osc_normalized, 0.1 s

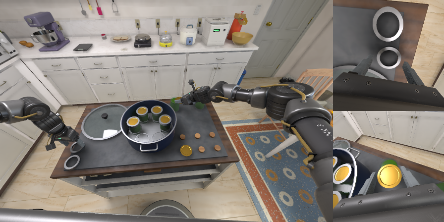R 738 -63 144, 54 55 -64, 71 -70 0, 66. L 430 531 59, 0 0 -100, 3 100 0, 83. Camera 128 2 681, 68 3 -73, 4 -100 0

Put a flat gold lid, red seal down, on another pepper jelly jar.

[0.049, 0.050, -0.033, 0.000, 0.000, 0.000, -0.13, 0.001, -0.001, -0.044, 0.000, -0.006, 0.001, -0.51]
